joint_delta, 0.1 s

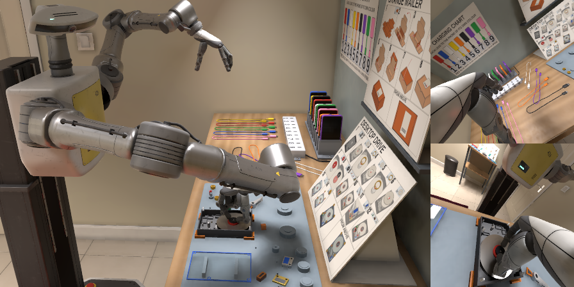R joints 84 50 -103 72 -40 84 53, 557 -169 36, -5 2 -100, -87 48 5, 8, tips 17 33 122, 18 67 123, 7 49 68, -11 46 61. L joints 61 119 -36 137 100 -65 48, 451 418 335, 0 0 -100, -100 0 0, 104, tips 9 10 133, 25 -112 135, 6 -113 135, -11 -113 131. Torso joints 644. Base. Camera 604 -1133 662, -9 92 -38, 100 9 -2

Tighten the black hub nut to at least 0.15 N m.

R463596519609549294723492t501508498i501494498m500499500r500500500 L500499500499500499500500 B500500500
